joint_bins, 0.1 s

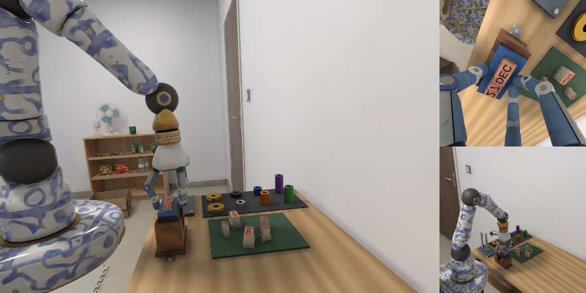R joints 66 12 66 132 -16 41 14, 386 -23 109, 6 1 -100, 100 -5 6, 29, tips 0 -51 147, 7 5 148, -6 5 147. Torso joints 481. Base. Camera 413 -584 340, 15 97 -18, 99 -16 -6

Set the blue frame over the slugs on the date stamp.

127 128 127 128 127 128 129 67 128 141 120 119 123 109 137 123 109 128 128 128 128
